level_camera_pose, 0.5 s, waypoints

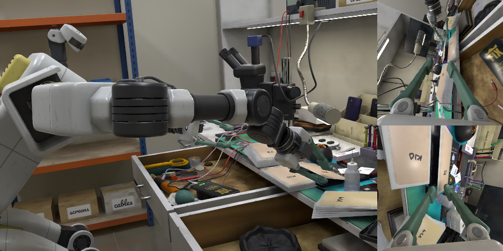R 333 375 1002, 67 66 35, 52 -75 41, 22. L 98 311 1224, 82 16 -56, -23 97 -7, 40. Camera 409, -2 21 98, 100 8 0
R583594500567566535552425541022 L525578556582516444477597493040

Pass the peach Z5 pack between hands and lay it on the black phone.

R583594500555578530558438552022 L524578556
